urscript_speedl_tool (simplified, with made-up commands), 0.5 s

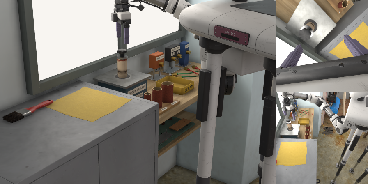R -68 488 1863, 1 100 0, 32 -1 -95, 110. Base. Camera 815, 0 37 93, 100 0 0

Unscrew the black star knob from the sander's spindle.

speedl(in_tool([0.029, -0.116, 0.003, 0.01, 0.00, 0.42]), a=5)
rq_move(0)
set_base([0.000, 0.000, 0.000])
